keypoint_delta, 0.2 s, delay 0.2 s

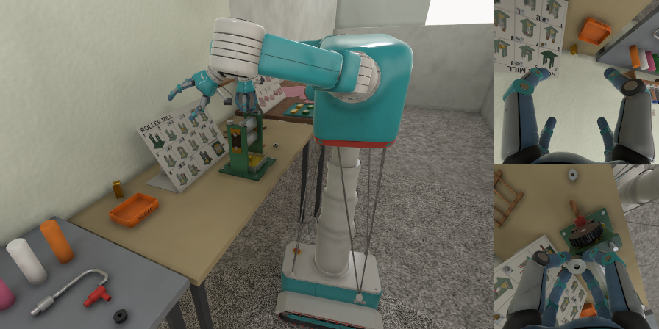R -24 368 1155, -1 100 1, -18 0 -98, 27, tips 0 -21 123, 21 0 123, 0 20 123, -20 0 123. L -210 238 839, -77 63 7, 38 55 -75, 103, tips 0 59 123, 59 0 123, 0 -58 124, -59 0 123. Base. Camera 619, -3 49 87, 100 6 0

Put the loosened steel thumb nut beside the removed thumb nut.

R500501501497500481503500517t500509497i487500494m500487495r513500495 L500500500501503497498498503t500500500i500500500m500500500r500500500
